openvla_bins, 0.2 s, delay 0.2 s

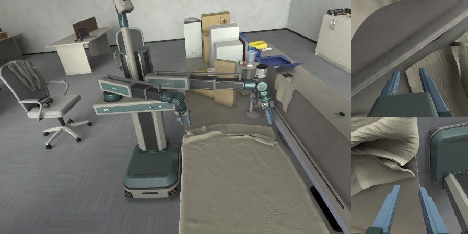R 70 43 1397, 23 61 76, -94 -6 33, 37. L 601 21 1328, 36 89 30, -54 46 -71, 39. Camera 848, -10 -84 -53

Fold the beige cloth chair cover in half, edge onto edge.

130 142 137 128 128 128 119 130 142 137 128 128 128 123
